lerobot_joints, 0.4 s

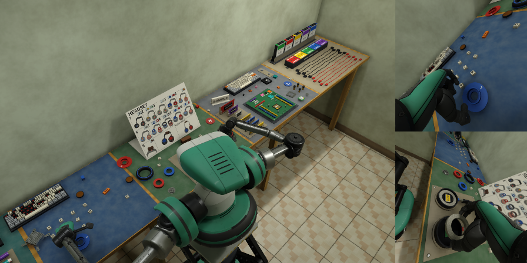R joints 119 107 -112 131 107 -62 -41, 354 -298 71, 1 0 -100, 50 87 1, 67, tips 15 5 124, 24 86 125, 6 88 126, -10 41 65, -21 40 58. L joints 90 108 -89 106 105 -47 -24, 412 507 58, 1 -1 -100, -97 26 -1, 33, tips 15 -14 109, 15 -80 110, 6 -44 74, -10 -41 66, -22 -39 59. Torso joints 221. Base. Camera -499 591 1426, 53 -49 -70, -68 -73 0
{"right_j1.pos": 119.2, "right_j2.pos": 107.0, "right_j3.pos": -111.9, "right_j4.pos": 130.9, "right_j5.pos": 107.1, "right_j6.pos": -61.6, "right_j7.pos": -40.8, "right_grip.pos": 70, "right_thumb_x.pos": 15.1, "right_thumb_y.pos": 5.3, "right_thumb_z.pos": 124.1, "right_index_x.pos": 23.6, "right_index_y.pos": 86.4, "right_index_z.pos": 125.0, "right_middle_x.pos": 6.2, "right_middle_y.pos": 87.7, "right_middle_z.pos": 125.7, "right_ring_x.pos": -9.7, "right_ring_y.pos": 40.9, "right_ring_z.pos": 64.5, "right_little_x.pos": -21.3, "right_little_y.pos": 39.6, "right_little_z.pos": 58.0, "left_j1.pos": 89.9, "left_j2.pos": 108.3, "left_j3.pos": -89.0, "left_j4.pos": 106.1, "left_j5.pos": 105.2, "left_j6.pos": -46.9, "left_j7.pos": -23.9, "left_grip.pos": 34, "left_thumb_x.pos": 15.2, "left_thumb_y.pos": -13.8, "left_thumb_z.pos": 108.6, "left_index_x.pos": 15.3, "left_index_y.pos": -80.0, "left_index_z.pos": 109.7, "left_middle_x.pos": 6.1, "left_middle_y.pos": -43.7, "left_middle_z.pos": 74.5, "left_ring_x.pos": -9.7, "left_ring_y.pos": -40.5, "left_ring_z.pos": 66.3, "left_little_x.pos": -21.7, "left_little_y.pos": -38.5, "left_little_z.pos": 59.2, "t1.pos": 220.6, "forward.pos": 0.0, "left.pos": 0.0, "turn_left.pos": 0.0}

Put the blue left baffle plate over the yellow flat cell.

{"right_j1.pos": 119.0, "right_j2.pos": 107.2, "right_j3.pos": -112.1, "right_j4.pos": 130.9, "right_j5.pos": 106.9, "right_j6.pos": -61.3, "right_j7.pos": -41.0, "right_grip.pos": 67, "right_thumb_x.pos": 15.4, "right_thumb_y.pos": 6.4, "right_thumb_z.pos": 124.2, "right_index_x.pos": 23.5, "right_index_y.pos": 85.4, "right_index_z.pos": 125.0, "right_middle_x.pos": 6.2, "right_middle_y.pos": 87.5, "right_middle_z.pos": 125.8, "right_ring_x.pos": -9.7, "right_ring_y.pos": 40.9, "right_ring_z.pos": 64.7, "right_little_x.pos": -21.1, "right_little_y.pos": 39.6, "right_little_z.pos": 58.0, "left_j1.pos": 89.6, "left_j2.pos": 108.3, "left_j3.pos": -89.4, "left_j4.pos": 106.3, "left_j5.pos": 104.9, "left_j6.pos": -46.0, "left_j7.pos": -23.8, "left_grip.pos": 34, "left_thumb_x.pos": 15.3, "left_thumb_y.pos": -13.6, "left_thumb_z.pos": 108.5, "left_index_x.pos": 15.2, "left_index_y.pos": -79.7, "left_index_z.pos": 109.4, "left_middle_x.pos": 6.1, "left_middle_y.pos": -43.7, "left_middle_z.pos": 74.7, "left_ring_x.pos": -9.8, "left_ring_y.pos": -40.1, "left_ring_z.pos": 66.0, "left_little_x.pos": -21.5, "left_little_y.pos": -38.5, "left_little_z.pos": 59.2, "t1.pos": 220.6, "forward.pos": 0.0, "left.pos": -0.1, "turn_left.pos": 0.0}
